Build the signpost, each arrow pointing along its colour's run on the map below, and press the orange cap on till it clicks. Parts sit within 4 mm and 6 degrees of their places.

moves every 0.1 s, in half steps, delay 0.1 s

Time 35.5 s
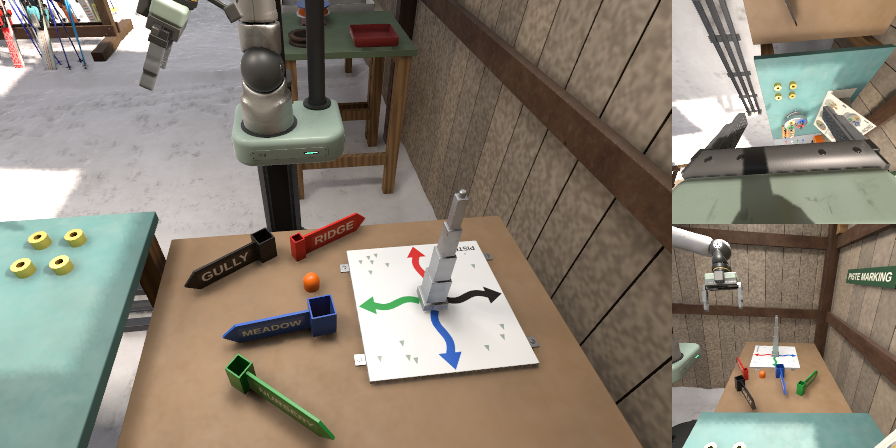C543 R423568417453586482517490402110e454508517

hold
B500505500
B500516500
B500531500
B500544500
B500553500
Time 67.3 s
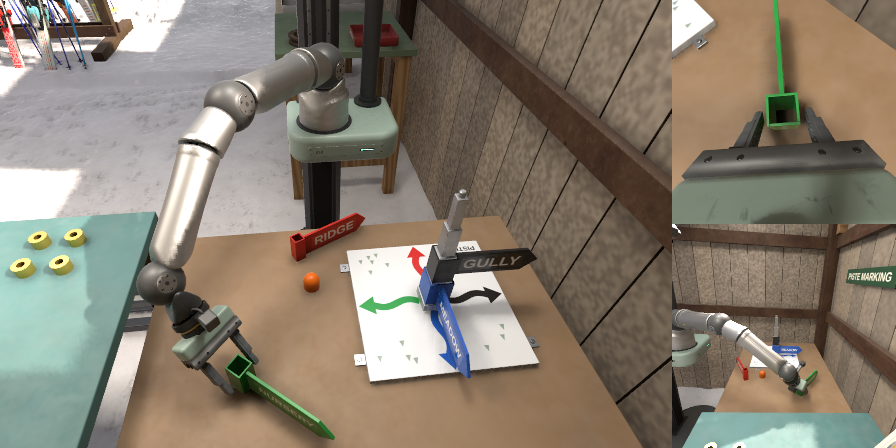C543 R458677336552578466446500416043e448591433

R500500500500500500466
hold
R500496500
R500476500
R502448500500502500500
R512418505500512500500
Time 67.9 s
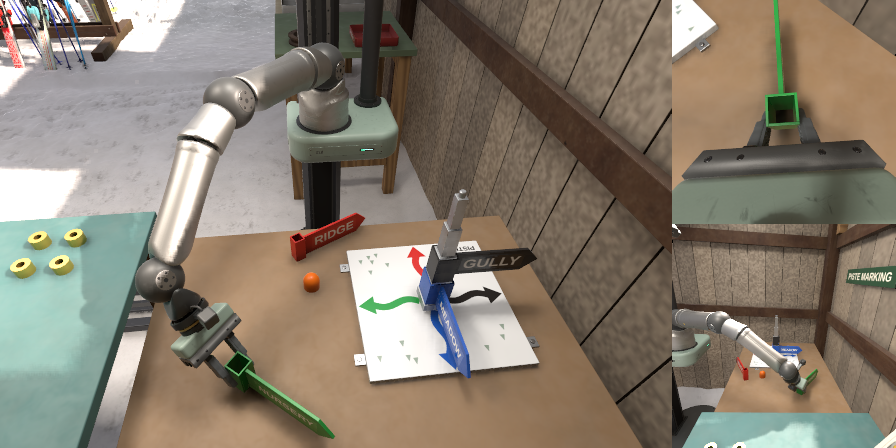C543 R458674336552579466446500416035e448589434

R526396508500524500500
R545390515500538500500
R559400522500552498500e555354547
R569406526500562498500e579360551
R572412530502566500500
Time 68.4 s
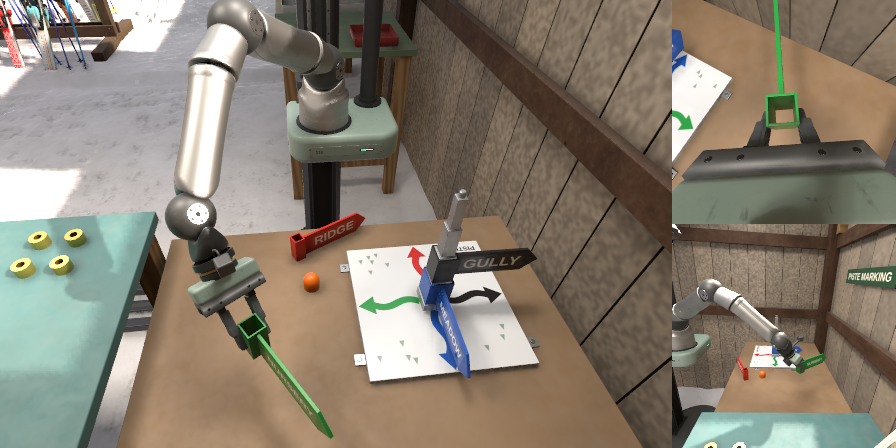C543 R469647339537578450420500440035e455556443

R568420530502562500500
R561428526500556500500e621422545
R553436523500550500500e622442541
R547444521500544500500e618460537
R543448519500538500500e614474535
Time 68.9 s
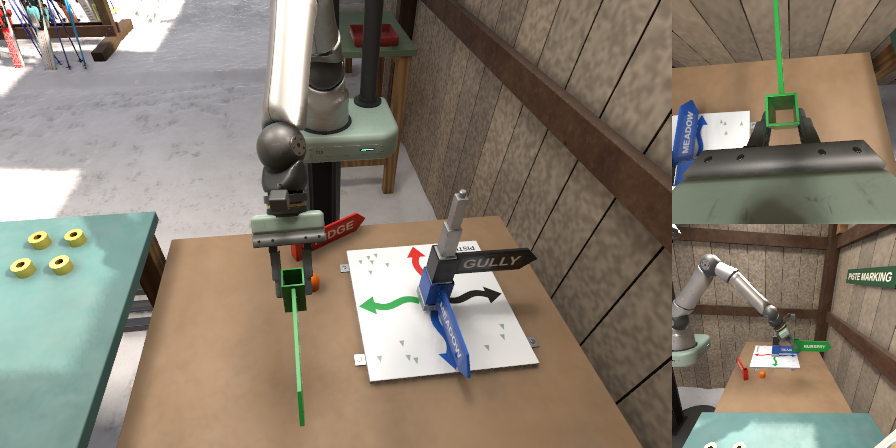C543 R486626347506579439400501492035e486530456

R541450517500538502500e614484535
R543450519500540502500e614494535
R545448521500540502500e608500537
R545446521500540502500e596506538
R553438525502548502500e596514538
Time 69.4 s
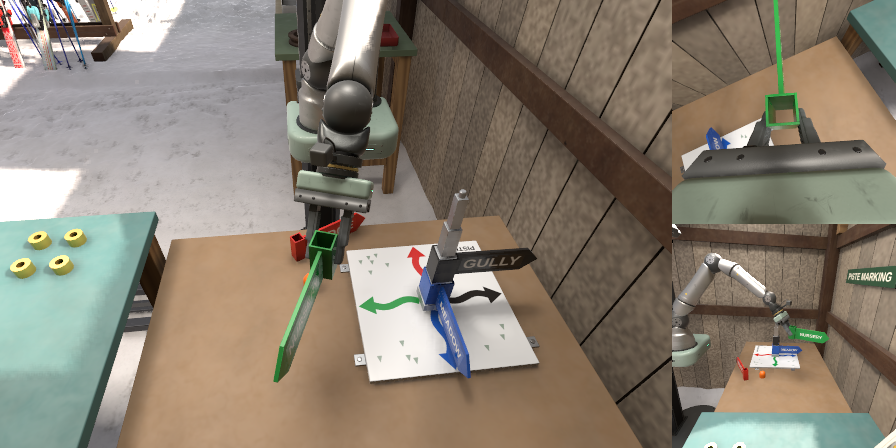C543 R498612353483579441404501529035e517525467

R566426532502560502500e606526538
R582422541500566504500e608538533
R591430546500568504500
R599448550500564504500
R607466553502560502500
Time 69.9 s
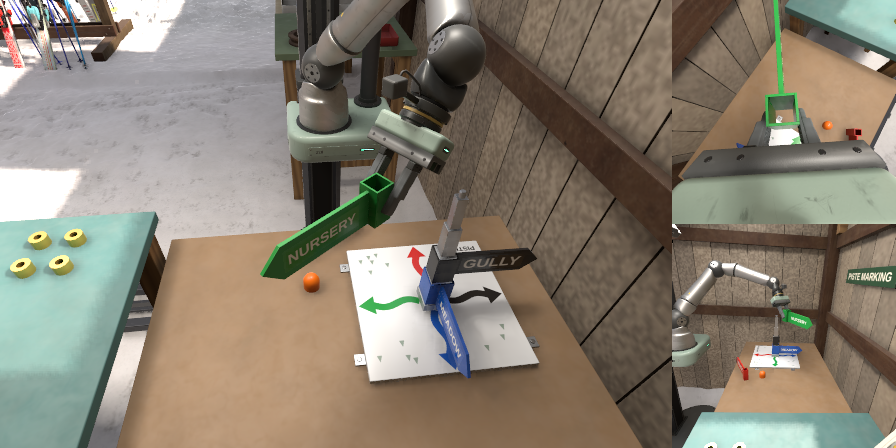C543 R518593364453579461437501578035e543532476

R611482553502554502500
R609496551502546504500
R599506548502538504500
R582510539502530502500
R560510528502522502500
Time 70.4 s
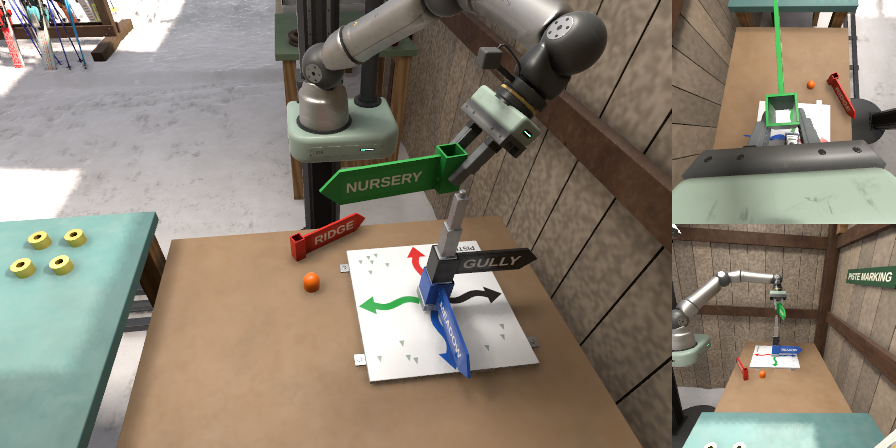C543 R546590378440579485477501597035e557547474

R543510521502516502500
R527506514502510502500
R516504507
R508502502500502500500
hold
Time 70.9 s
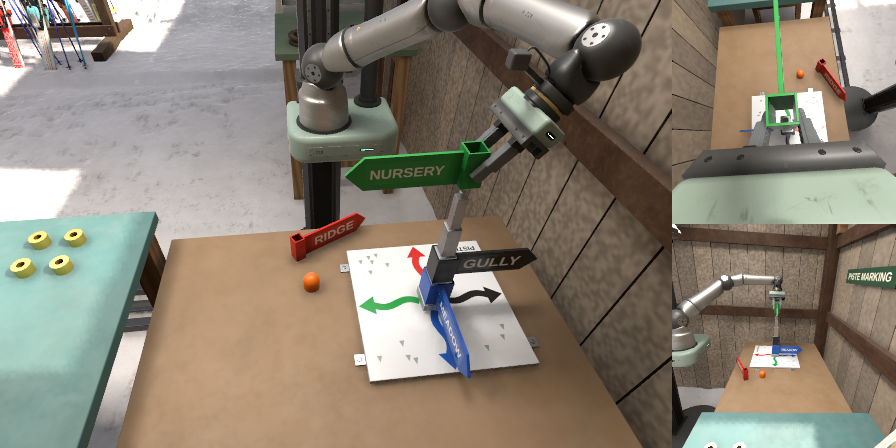C543 R555592382439579493488500599035e560553471

hold
R500500500500500502500
hold
R500512500
R498534500502500502500
R498560500
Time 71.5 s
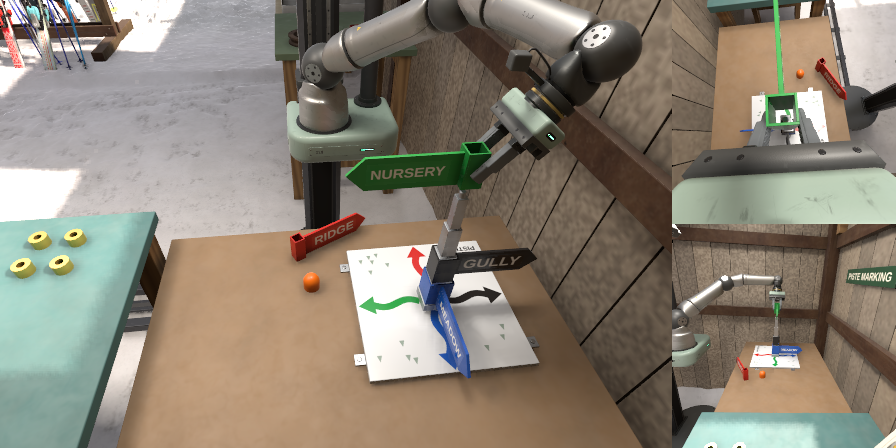C543 R555593382439579493489500599035e561554471

R500578500
R500578502
R500562500
R500542500
R500524500
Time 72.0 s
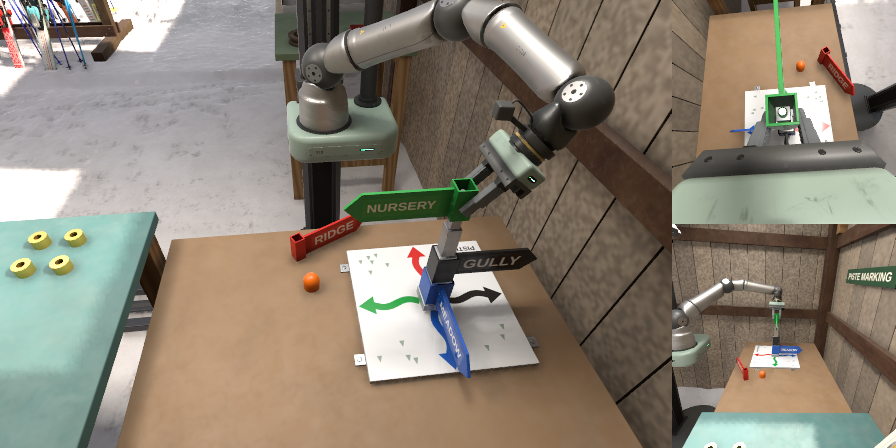C543 R555612382438578494489499599035e565559472

R500512500
hold
hold
hold
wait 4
R500508500e506510502
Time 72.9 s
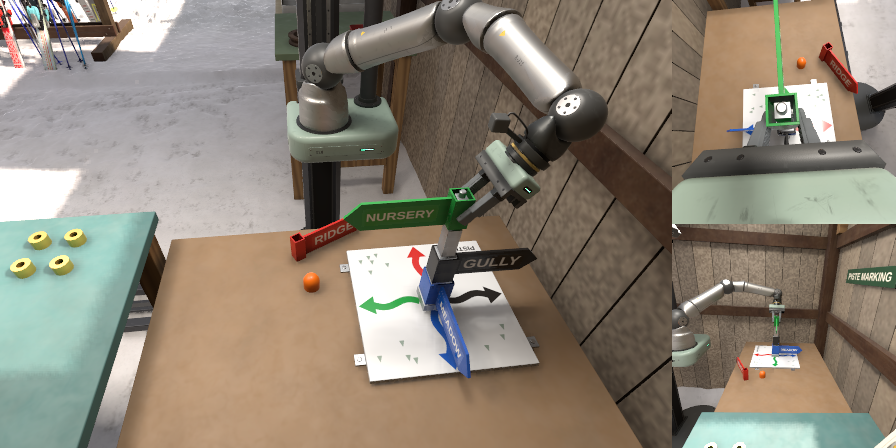C543 R555615382438578494489499599035e565560472

R500518500
R500526500
R500532500
R500548500
R500560500
